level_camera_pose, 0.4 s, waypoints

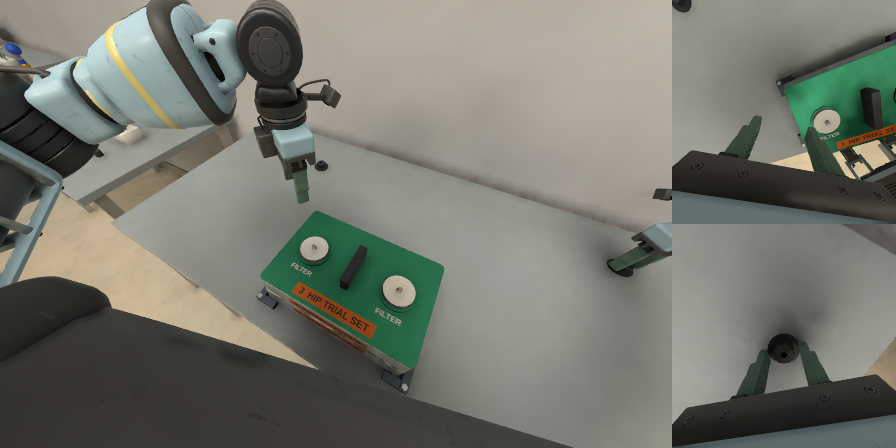R 653 444 246, 0 100 0, 100 0 10, 41. L -75 278 320, -1 100 0, 43 0 -90, 61. Base. Camera 1286, 0 78 63, 100 0 0
R663611312500600500600500510041 L481569330499600500543500410061 B500500500

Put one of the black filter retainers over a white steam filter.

R663612311500600500599500510001
